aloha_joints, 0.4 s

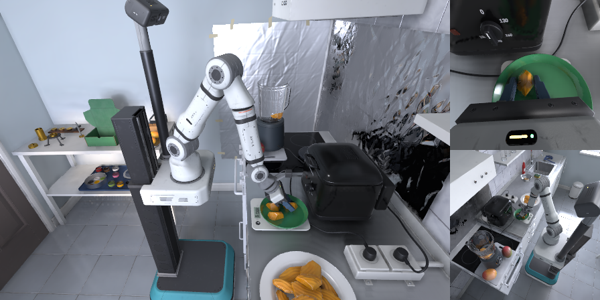R joints 27 30 136 -43 -28 -166, 514 -156 40, 62 4 -78, 6 -100 0, 36. Torso joints 590. Base. Camera 331 -857 736, -9 85 -52, 100 7 -5
[0.478, 0.530, 2.382, -0.747, -0.486, -2.891, 0.33, 0.590, 0.000, 0.000, 0.000]

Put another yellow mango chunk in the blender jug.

[0.460, 0.394, 2.398, -0.856, -0.402, -2.752, 0.32, 0.590, 0.000, 0.000, 0.000]
